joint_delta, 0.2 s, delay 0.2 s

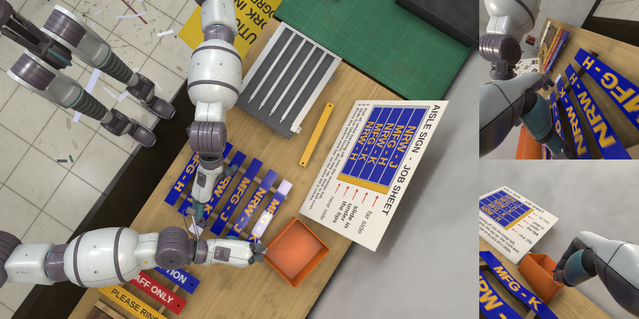R joints 48 43 -56 94 3 -22 55, 818 -146 113, 57 23 -79, 73 30 61, 0, tips 21 49 154, 25 66 155, 9 56 78. L joints 48 28 -62 104 41 -50 -33, 640 -83 44, 51 -1 -86, -6 100 -5, 119, tips 21 38 136, 30 -153 137, 6 -154 138. Torso joints 562. Base. Camera 670 -19 1041, -4 6 -100, 83 55 0

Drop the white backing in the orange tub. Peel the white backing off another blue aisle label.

R587397454346526464494501t503526490i505475489m500500500 L500500500500501501500500t501500500i500500499m500500500 B500500500
